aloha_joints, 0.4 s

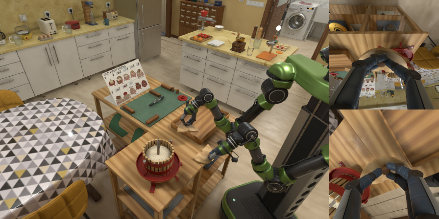R joints 27 18 129 18 -100 162, 520 -403 947, 16 -7 -99, -99 -1 -16, 7, tips 0 -12 144, 12 14 146, -12 11 145. L joints -36 25 125 -29 -101 -126, 534 -67 997, 31 -38 -87, 88 45 12, 2, tips 0 9 144, 12 -2 145, -12 -18 146. Torso joints 490. Base. Camera 1010 535 1844, -27 -75 -60, -95 32 2
[-0.637, 0.431, 2.190, -0.511, -1.759, -2.203, 0.01, 0.000, 0.009, 0.144, 0.012, -0.002, 0.145, -0.012, -0.018, 0.146, 0.469, 0.322, 2.256, 0.309, -1.748, 2.836, 0.06, 0.000, -0.012, 0.144, 0.012, 0.014, 0.146, -0.012, 0.011, 0.145, 0.490, 0.000, 0.000, 0.000]

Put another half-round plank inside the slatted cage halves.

[-0.638, 0.431, 2.193, -0.513, -1.760, -2.203, 0.00, 0.000, -0.010, 0.134, 0.012, -0.005, 0.146, -0.012, 0.013, 0.129, 0.471, 0.322, 2.259, 0.312, -1.750, 2.836, 0.00, 0.000, 0.008, 0.134, 0.012, -0.010, 0.134, -0.012, -0.006, 0.138, 0.490, 0.021, 0.009, -0.017]
